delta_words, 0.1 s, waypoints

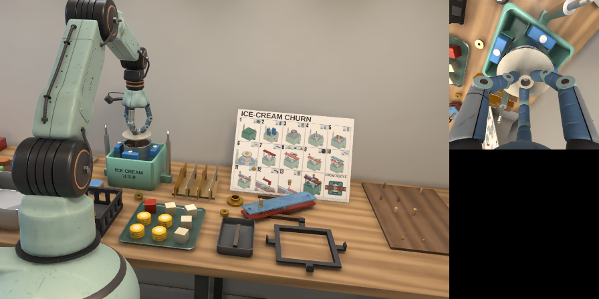R -287 483 1286, 0 100 0, 14 0 99, 21, tips 0 -17 146, 18 10 146, -16 9 146. Base. Camera 679, 2 39 92, 100 -5 0

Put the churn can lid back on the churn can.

R down 7 tipaway 0 close 14t500509496i489493494m512493494 B499500500
